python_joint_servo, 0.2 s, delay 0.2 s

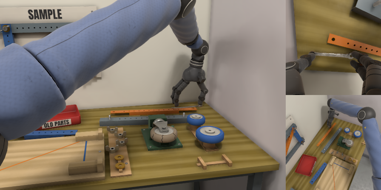R joints -43 126 -3 57 -45 54 7, 717 -958 36, 13 11 -98, 1 99 11, 110, tips 0 -67 176, 15 65 178, -15 65 178. Torso joints 466. Base. Camera -316 -415 434, 91 -28 -30, -30 -96 -2
arm.servo_j([-0.744, 2.202, -0.051, 0.994, -0.781, 0.950, 0.116])
arm.gripper.move(0.110)
arm.move_thumb(0.000, -0.067, 0.176)
arm.move_index(0.015, 0.065, 0.178)
arm.move_middle(-0.015, 0.065, 0.178)
torso.move(0.466)
base.move(0.000, 0.000, 0.000)

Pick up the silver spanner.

arm.servo_j([-0.764, 2.201, -0.054, 0.968, -0.771, 0.976, 0.107])
arm.move_thumb(0.000, -0.067, 0.177)
arm.move_index(0.015, 0.065, 0.179)
arm.move_middle(-0.015, 0.065, 0.179)
